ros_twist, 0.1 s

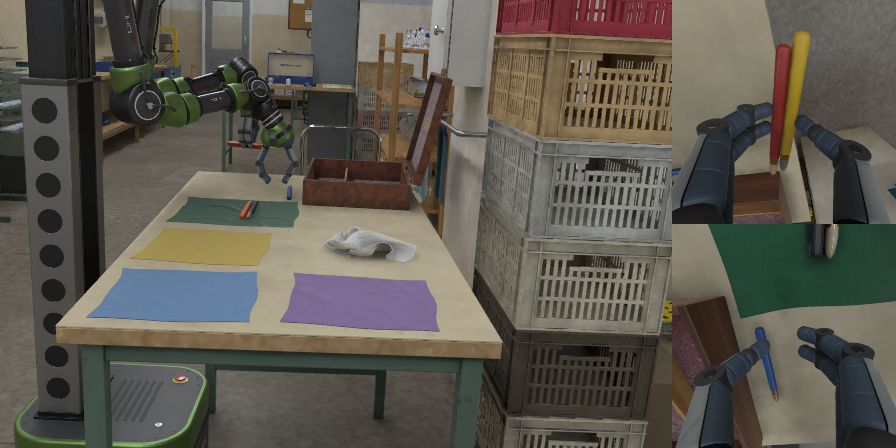R 433 68 912, 0 0 -100, -100 -1 0, 30, tips 0 -24 146, 12 23 147, -12 23 147. L 313 444 952, 0 0 -100, 26 97 0, 23, tips 0 20 145, 12 -20 146, -12 -20 147. Base. Camera 602 -1899 1286, 0 97 -25, 100 1 5

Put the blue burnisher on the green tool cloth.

right_twist: {linear: {x: 0.052, y: 0.130, z: 0.007}, angular: {x: 0.00, y: 0.00, z: 0.00}}
right_gripper: {position: 0.030}
right_thumb: {thumb_x: 0.000, thumb_y: 0.000, thumb_z: 0.000}
right_index: {index_x: 0.000, index_y: 0.000, index_z: 0.000}
right_middle: {middle_x: 0.000, middle_y: 0.000, middle_z: 0.000}
left_twist: {linear: {x: 0.000, y: 0.000, z: 0.000}, angular: {x: 0.00, y: 0.00, z: 0.00}}
left_gripper: {position: 0.008}
left_thumb: {thumb_x: 0.000, thumb_y: 0.000, thumb_z: 0.000}
left_index: {index_x: 0.000, index_y: 0.000, index_z: 0.000}
left_middle: {middle_x: 0.000, middle_y: 0.000, middle_z: 0.000}
cmd_vel: {linear: {x: 0.000, y: 0.000}, angular: {z: 0.00}}
